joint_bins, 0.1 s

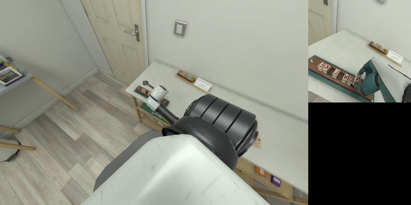R joints -13 16 114 -20 -82 86, 359 -384 73, 25 6 -97, 25 -97 0, 9, tips 15 29 124, 15 61 125, 6 45 63, -10 43 56, -22 42 51. Torso joints 420. Base. Head -43 58. Camera 43 -51 708, 38 -35 -85, -68 -73 0

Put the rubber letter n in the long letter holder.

128 128 127 128 129 128 0 128 128 128 128 128 128 128 128 128 128 128 128 128 128 128 128 128 128 128 128 128
